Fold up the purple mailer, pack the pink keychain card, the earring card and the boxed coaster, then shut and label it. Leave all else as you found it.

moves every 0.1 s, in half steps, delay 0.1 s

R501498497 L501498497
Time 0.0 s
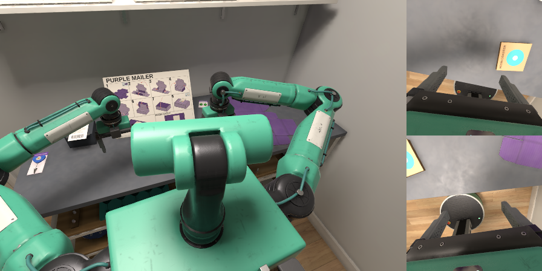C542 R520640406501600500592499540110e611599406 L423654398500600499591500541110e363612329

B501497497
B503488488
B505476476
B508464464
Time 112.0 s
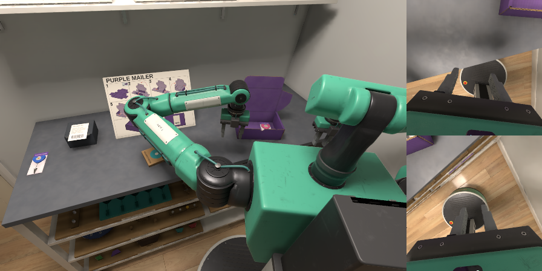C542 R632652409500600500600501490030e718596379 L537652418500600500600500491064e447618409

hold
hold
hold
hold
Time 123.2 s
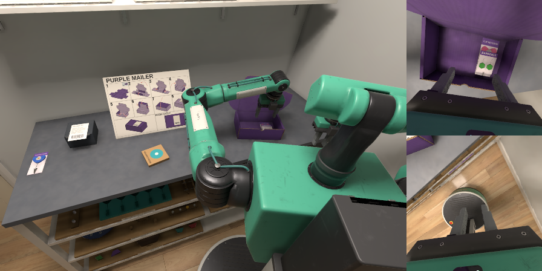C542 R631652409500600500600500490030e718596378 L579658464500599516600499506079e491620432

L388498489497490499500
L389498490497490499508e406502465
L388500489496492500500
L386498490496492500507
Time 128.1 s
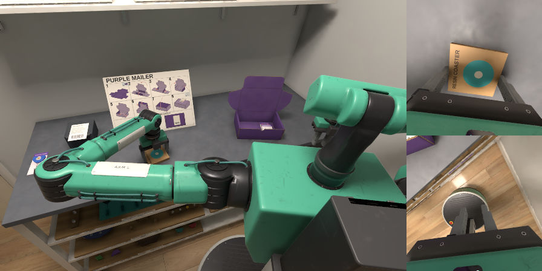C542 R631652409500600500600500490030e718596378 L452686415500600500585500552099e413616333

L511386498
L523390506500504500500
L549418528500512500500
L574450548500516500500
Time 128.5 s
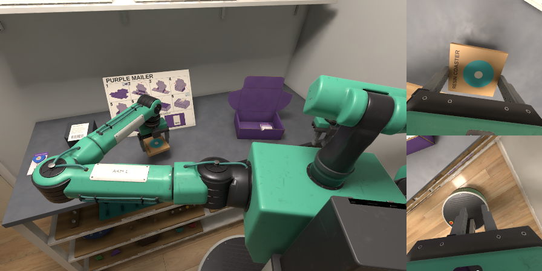C542 R631652409500600500600500490030e718596378 L455665415500600500586500551099e413616333

L588476560500520500500
L595488563500522500500
Re500498500 L595494563500522500500e527512623
L594494561500520500500
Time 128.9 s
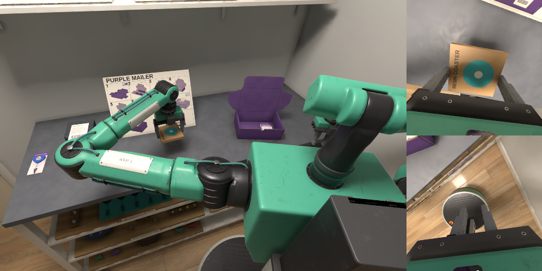C542 R631652409500600500600500490030e718596378 L474659429500600500593500537099e417621362

L594492561502520499500
L595496563502522499500
L593496564502522499500
L594494561500522500500
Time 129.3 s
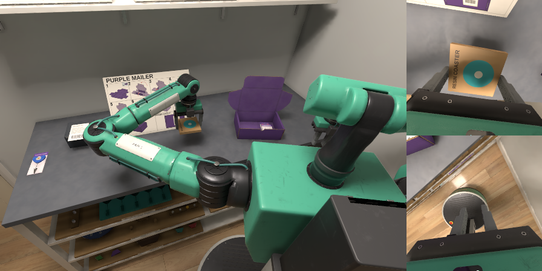C542 R631652409500600500600500490030e718595378 L492658441500600500597500524099e425622380

L593494559501520502500
L596496557503518501500e574498593
Re499506503 L600498552502516499500
L602498544502514499500
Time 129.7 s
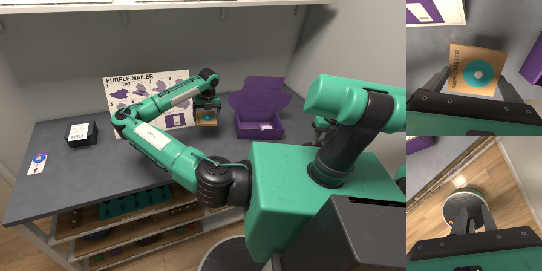C542 R631652409500600500600500490030e718595378 L515658456500600500600500508099e443623406

L605502534
L608502528502504499500e585500566
L608506521e586498559
L609506518e587498554
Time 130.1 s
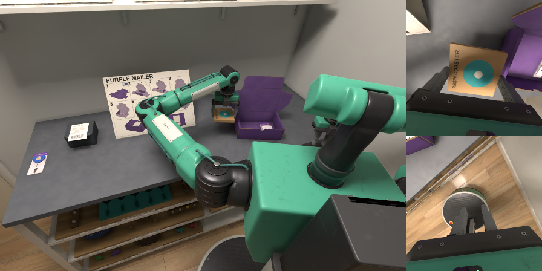C542 R631652409500600500600500490030e718596378 L538659463500600500600500502099e462623420

L610506515
L610504515
L610504515
L604506514
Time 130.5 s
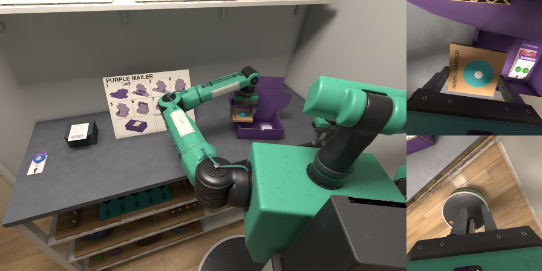C542 R631652409500600500600500490030e718596378 L561660467500600500600500502099e482623430

L565504508
hold
hold
hold
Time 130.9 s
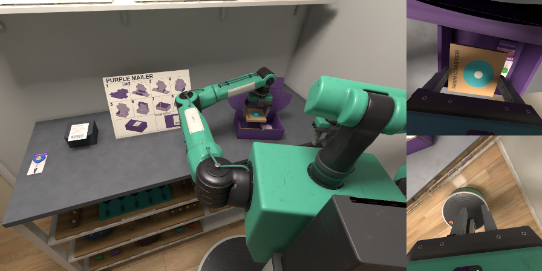C542 R631652409500600500600500490030e718596378 L573661469500600500600500502099e490624432

L499498498
hold
L499516498
L496550498e496520498
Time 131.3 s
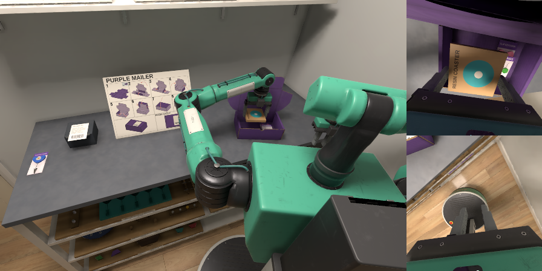C542 R631652409500600500600500490030e718596378 L573662469500600500600500502099e490624432

L496576498
L497582499
L499572498
L499552498
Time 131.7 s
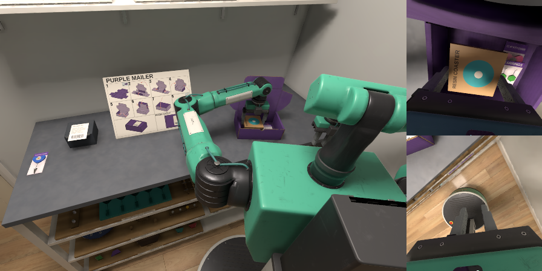C542 R631652409500600500600500490030e718596378 L573676469500600500600500502099e489630431

L499532498
L498522497
L499512498500500500510
L499506498500500500507
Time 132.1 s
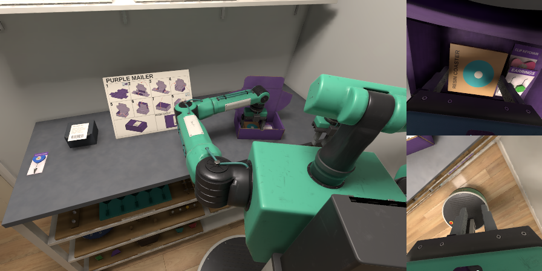C542 R631652409500600500600500490030e718596378 L573685468500600500600500502099e489635430

L499502498
hold
hold
hold
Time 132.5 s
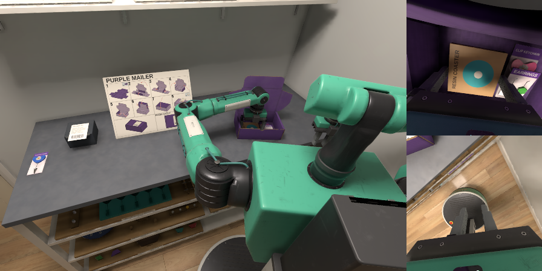C542 R631652409500600500600500490030e718596378 L573685469500600500600500502106e489635430

hold
R502488532498514504506 L499458498
R502478565493528507511 L499414498e502454506
R503474579491534508500 L499390498
R501474580493536507505 L493394497500502500495
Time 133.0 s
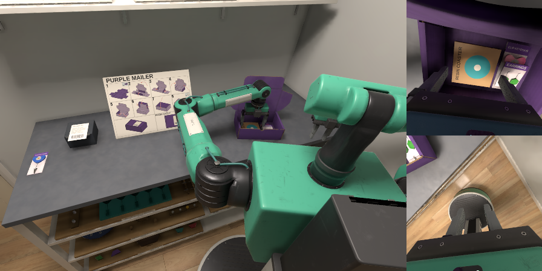C542 R632648420495600496597503474041e717596381 L573671469500600500600500502106e489628431

R501474580494536509500 L478406495503512498500
R501474580494534509506e479494523 L461424494505524497491
R501474580493534507500 L450446492507532496500
R501474580493536507505 L447460491506534494494
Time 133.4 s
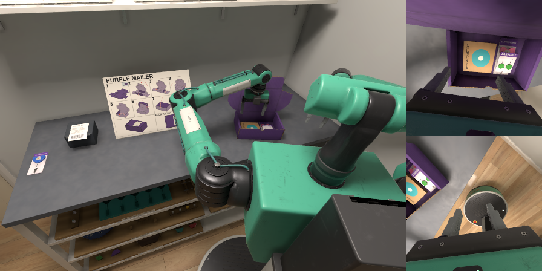C542 R633644436489599493588507453052e714596384 L567656468502600503599498490096e485622431

R501476580493536507500 L445470492506534494500
R503474579494534509507 L445470492506534494494
R502474577494534509500e467494531 L444470491507536493500e442492473
R500476574494534509500e466490529 L444468491507536493494
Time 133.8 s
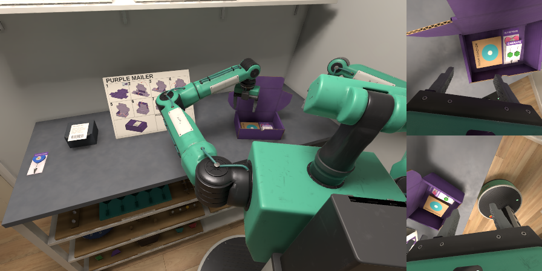C542 R634638453480598491572508431064e708595390 L556649467508599506593494465084e473620426

R496480567493536507500 L444468491506534494500
R494482561493536507500 L447470491506534494494
R492486555493534507500 L448470493508534495500
R493486552495534508500 L448470493508534495492
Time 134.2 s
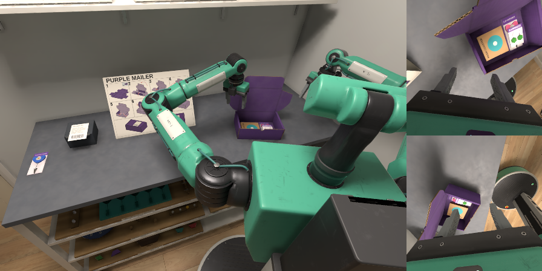C542 R633634468472596491551507414064e701593396 L544643465516598508581492441072e461619420

R491488549495536508500 L453470497506536494500
R490488547493536507500 L462474503506536494500
R490490547493534507500 L474476515506534494500
R491490549493534507500 L484480522507534493500
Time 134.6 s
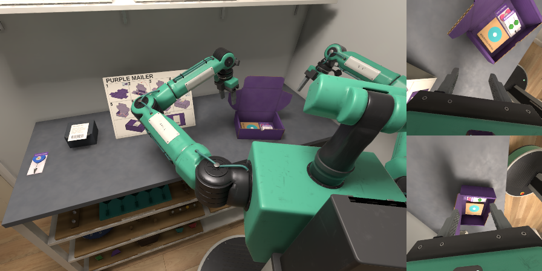C542 R631632479465594494527504404064e696594401 L535637466523597508562492422064e452619414

R491488549494536509500 L493482530507534493500
R490488544494534506500 L500486538508534495500
R495494525498520504500 L508486542508534495500
L510486546508534495500
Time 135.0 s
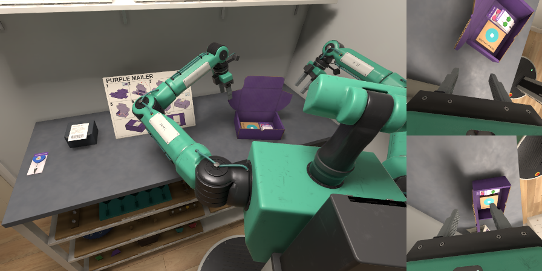C542 R629630489460591499502500400064e689594406 L534634475530595506536494407064e455620416

L511486547508534495500
R501496497500500500500e494502502 L514486548508536495500e538490526
Re491496504 L513488546507536493500
L511488543507532496500
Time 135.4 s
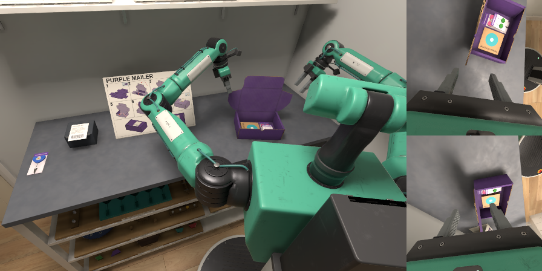C542 R629630489459591499501500400064e689594405 L536631484535594503514498401064e460619419

R501498497 L507492526505520497500
hold
hold
hold
